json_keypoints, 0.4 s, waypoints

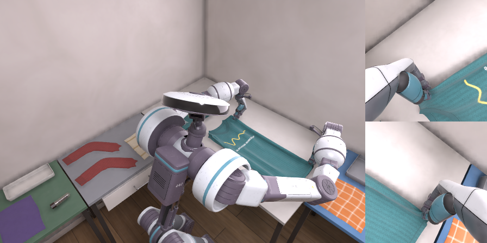R 808 -291 42, -64 0 -77, 77 -1 -64, 0, tips 22 48 153, 30 64 155, 6 61 155. L 808 301 43, -64 0 -77, -77 0 64, 0, tips 21 -43 154, 30 -62 155, 6 -63 154. Base. Camera -397 -530 1292, 48 58 -66, 74 -67 -5
{"right": {"points": [884.6, -290.2, 134.5, 800.0, -290.6, 48.8, 815.4, -290.7, 36.0], "thumb": [21.7, 48.3, 153.5], "index": [29.8, 63.9, 154.9], "middle": [6.4, 61.3, 154.7]}, "left": {"points": [885.6, 301.0, 134.9, 800.7, 300.8, 49.4, 816.0, 300.7, 36.6], "thumb": [21.0, -42.8, 154.4], "index": [30.0, -61.9, 154.6], "middle": [6.2, -62.9, 154.4]}, "base": [0.0, 0.0, 0.000]}

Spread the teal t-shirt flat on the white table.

{"right": {"points": [887.5, -290.9, 128.4, 803.1, -291.5, 42.5, 818.8, -291.6, 29.5], "thumb": [24.7, 75.1, 142.1], "index": [28.6, 46.6, 147.1], "middle": [6.9, 52.0, 149.9]}, "left": {"points": [889.1, 300.3, 129.1, 804.6, 300.2, 43.4, 820.0, 300.2, 30.6], "thumb": [24.8, -74.8, 142.3], "index": [28.5, -43.3, 146.6], "middle": [6.8, -54.3, 149.9]}}
